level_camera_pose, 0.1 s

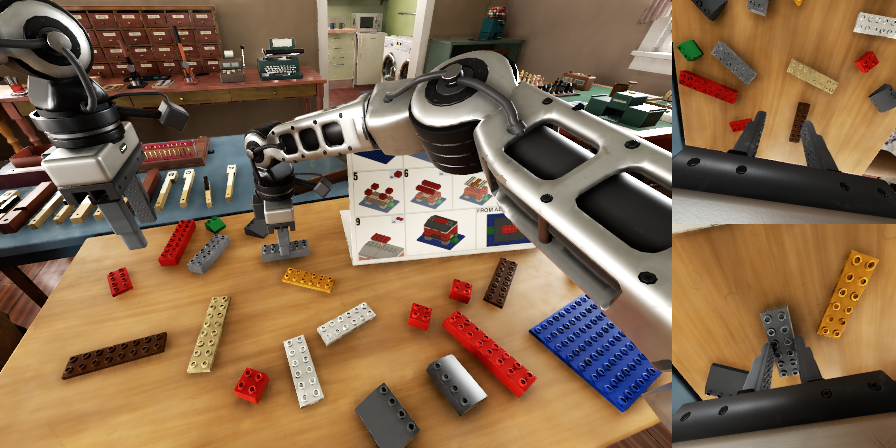R -105 378 421, 0 100 0, 21 0 -98, 28. L -262 230 290, 0 100 0, 28 0 -96, 46. Base. Camera 409, 0 61 79, 100 0 0
R474595355500600500521500402028 L435557322500600500528500404046 B500500500

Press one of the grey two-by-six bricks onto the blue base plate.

R474596355500600499521499402024 L435558323500600500528500404046
